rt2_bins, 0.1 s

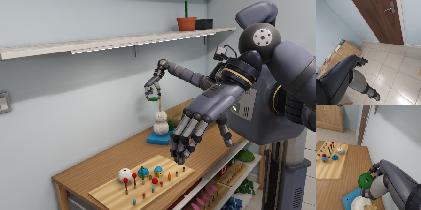R 257 -670 1056, -1 31 -95, 100 5 0, 33, tips 15 13 124, 15 78 125, 6 44 70, -10 41 62, -21 40 56. L 471 351 1249, 0 0 -100, -100 0 0, 96, tips 15 12 123, 21 -106 124, 4 -106 125, -13 -107 122, -28 -104 102. Camera 694 764 1489, -29 -91 -30, -95 32 -5

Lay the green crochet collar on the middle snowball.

0 124 114 136 128 128 133 207 128 128 128 128 128 128 128 128 127 128 128 127 128 129 127 128 128 128 128 128 128 0 128 128 128 128 128 128 128 128 128 128 128 128 128 128 128
